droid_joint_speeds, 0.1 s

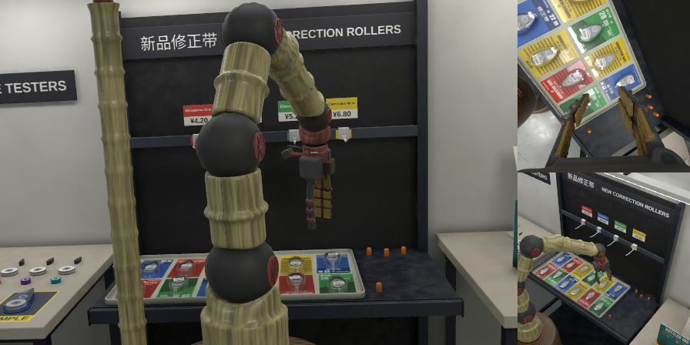R joints 14 -5 27 100 5 46 94, 554 -113 168, 21 1 -98, 91 -36 19, 61. Torso joints 39. Base. Camera -970 -191 566, 97 15 -18, 14 -99 -5

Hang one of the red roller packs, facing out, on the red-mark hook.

[0.00, 0.00, 0.00, 0.00, 0.00, 0.00, 0.00, 0.54, 0.000, -0.068, 0.220, 0.00]
